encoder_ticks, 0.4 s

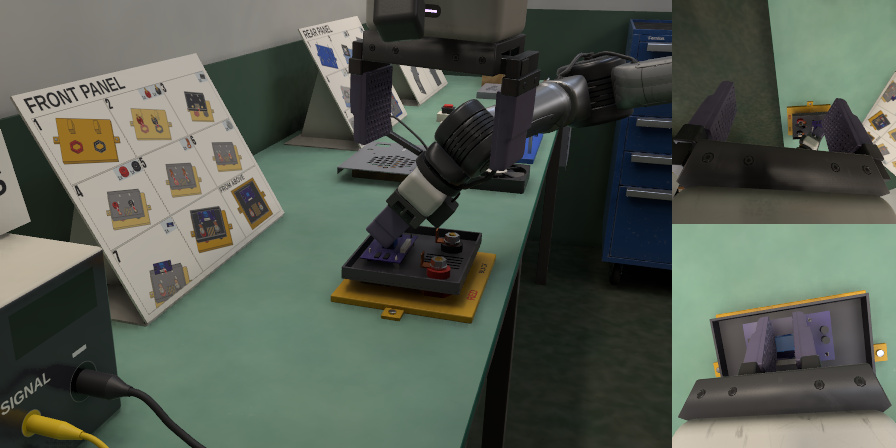R joints 64 54 -76 111 -145 76 76, 579 -302 68, 61 -17 -77, -27 -96 0, 21. L joints 104 30 -87 91 103 -97 123, 547 114 295, 1 -5 -100, 87 -49 4, 94. Torso joints 240. Camera 585 619 410, 6 -94 -34, -100 -7 0
2780,2668,1180,3311,402,2918,2914,21,3236,2384,1058,3078,3225,945,3449,94,240

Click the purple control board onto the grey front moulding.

2780,2667,1179,3310,405,2920,2912,36,3236,2384,1058,3078,3225,945,3449,94,240
